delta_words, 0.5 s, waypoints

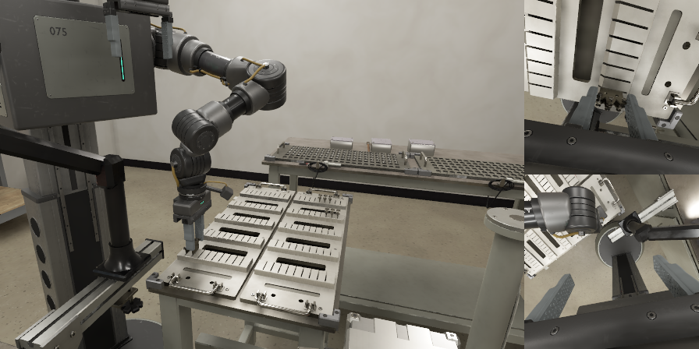R -246 -22 743, 0 100 0, -61 0 -79, 110. L -161 422 757, 0 100 1, -28 1 -96, 39. Base. Camera 479, 1 31 95, 100 -2 0

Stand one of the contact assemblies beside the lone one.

L right 1 down 1 near 1 tipaway 0 close 39 B500500500
